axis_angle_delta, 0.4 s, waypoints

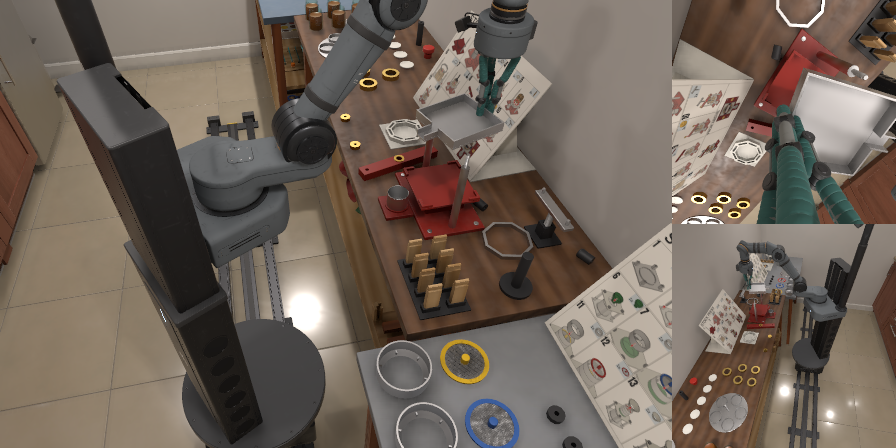R 588 -192 1064, 0 0 -100, -64 -76 0, 8. Base. Camera -219 -708 1648, 42 55 -72, 79 -62 -1

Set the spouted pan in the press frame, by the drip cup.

position: -0.1 0.4 -13.5; rotation: -0.01 0.03 -1.00 15.4; gripper: 0.0
base: 0.0 0.0 0.0
